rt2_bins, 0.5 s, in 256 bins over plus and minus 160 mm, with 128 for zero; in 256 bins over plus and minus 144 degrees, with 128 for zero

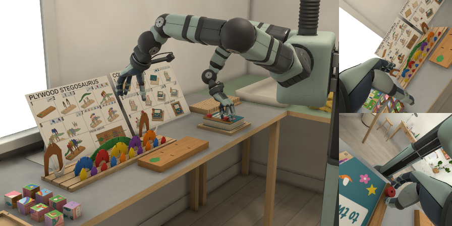R 403 -280 71, -2 1 -100, -91 41 2, 34, tips 13 16 104, 20 62 105, 5 62 105, -8 33 55. L 531 374 324, -1 0 -100, -91 41 1, 81, tips 13 10 103, 18 -89 104, 3 -89 105, -11 -90 102. Base. Camera -111 1612 694, 37 -88 -30, -92 -39 0

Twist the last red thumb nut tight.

0 129 127 127 128 128 128 174 128 131 129 128 124 128 128 125 129 128 128 128 128 127 128 128 128 128 0 128 128 128 128 128 128 128 128 128 128 128 128 128 128 128
